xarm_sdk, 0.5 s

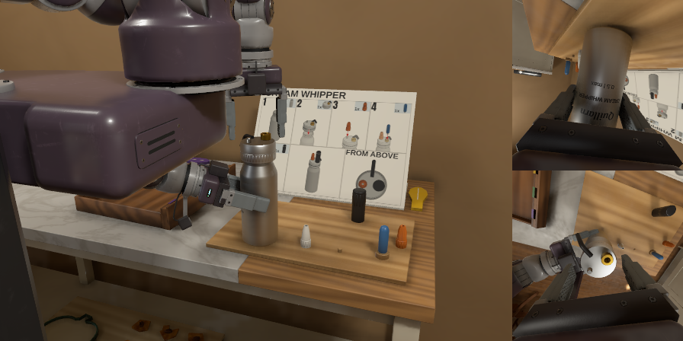R 389 -147 245, 1 0 -100, 43 -90 1, 84. L 390 -147 108, 47 -81 -34, 86 50 0, 76. Base. Camera -362 -435 447, 88 34 -33, 35 -94 -2
right.set_servo_cartesian([389.1, -146.8, 244.9, 179.6, -0.3, 25.8])
right.set_gripper_position(764)
left.set_servo_cartesian([390.1, -146.7, 107.6, -179.6, 70.2, 120.6])
left.set_gripper_position(684)
base.move(0.0, 0.0, 0.0)

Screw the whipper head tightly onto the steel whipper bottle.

right.set_servo_cartesian([389.4, -147.2, 248.9, 179.7, -0.4, 73.5])
left.set_servo_cartesian([390.3, -146.7, 107.8, -179.5, 70.4, 120.7])
left.set_gripper_position(593)
